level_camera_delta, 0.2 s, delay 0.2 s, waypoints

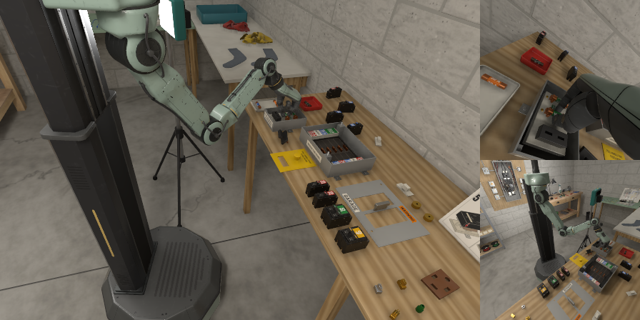R 239 685 1146, 1 100 0, 99 -1 15, 0, tips 19 43 149, 22 69 150, 8 54 79, -13 50 70. Base. Camera 735, 3 65 76, 100 -4 0

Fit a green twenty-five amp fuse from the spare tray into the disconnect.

R500504498499498501500t502519493i502482493m500500500r500501500 B500500500
